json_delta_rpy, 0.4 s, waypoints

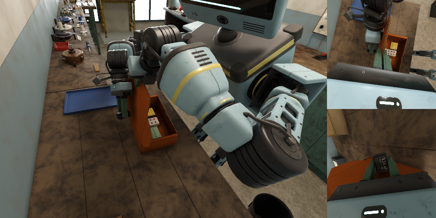R 525 -28 120, 12 54 -83, 19 -84 -51, 33. L 466 4 269, 9 -56 -82, -99 3 -13, 2. Base. Camera 622 481 574, -37 -68 -64, -90 42 7

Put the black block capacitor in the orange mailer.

{"right": {"position": {"x": 0.2, "y": -72.1, "z": -9.8}, "rotation": {"roll": -31.1, "pitch": 2.0, "yaw": -4.4}, "grip": 0.28}, "left": {"position": {"x": 0.9, "y": -0.3, "z": -19.1}, "rotation": {"roll": 1.8, "pitch": 1.1, "yaw": 0.4}, "grip": 0.00}, "base": {"forward": -0.1, "left": 0.0, "turn_left": 0.0}}
